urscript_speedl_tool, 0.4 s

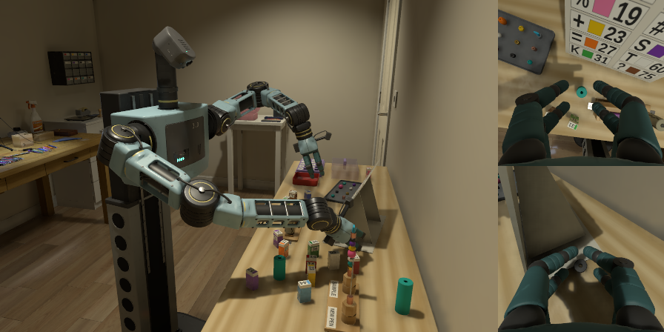R 309 529 1009, 61 60 52, 61 6 -79, 6, tips 19 -11 131, 19 11 131, -19 27 131, -19 -27 131. L 245 408 1302, 34 94 -4, -14 0 -99, 33, tips 19 25 131, 19 -25 131, -19 -25 131, -19 25 131. Base. Camera 575, 0 28 96, 100 1 0

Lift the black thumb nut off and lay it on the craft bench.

speedl(in_tool([-0.003, 0.000, 0.043, 0.01, 0.04, -0.08]), a=5) # right
rq_move(242) # right
set_thumb([0.000, 0.000, 0.000]) # right
set_index([0.000, 0.000, 0.000]) # right
set_middle([0.000, 0.000, 0.000]) # right
set_ring([0.000, 0.000, 0.000]) # right
speedl(in_tool([0.000, 0.000, 0.000, 0.00, 0.00, 0.00]), a=5) # left
rq_move(179) # left
set_thumb([0.000, 0.000, 0.000]) # left
set_index([0.000, 0.000, 0.000]) # left
set_middle([0.000, 0.000, 0.000]) # left
set_ring([0.000, 0.000, 0.000]) # left
set_base([0.000, 0.000, 0.000])
